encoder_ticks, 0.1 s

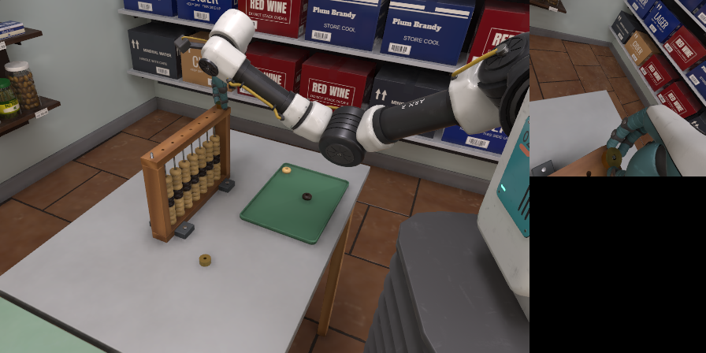R joints 40 31 82 -7 -103 55, 507 -542 229, 0 0 -100, 27 -96 0, 16, tips 10 32 123, 25 63 126, 6 62 125, -10 42 58, -22 41 53. Torso joints 370. Base. Camera 340 381 650, 4 -82 -57, -100 -8 4
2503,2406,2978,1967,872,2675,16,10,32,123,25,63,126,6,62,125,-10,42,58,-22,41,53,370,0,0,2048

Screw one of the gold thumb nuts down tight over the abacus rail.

2520,2389,2951,1934,861,2703,1,24,57,114,22,48,121,6,50,120,-10,42,57,-22,42,53,370,0,0,2048
